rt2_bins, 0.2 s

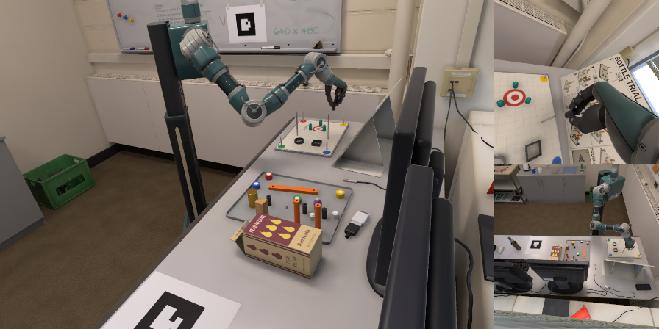R 614 -170 928, 0 -1 -100, 95 30 -1, 7, tips 15 35 124, 25 58 126, 6 55 125, -10 43 56, -22 42 51. Base. Camera 174 -1490 1420, 2 87 -49, 99 -8 -10

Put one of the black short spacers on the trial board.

0 149 159 119 129 129 143 255 128 129 128 128 128 128 128 127 127 128 128 128 128 128 128 128 128 128
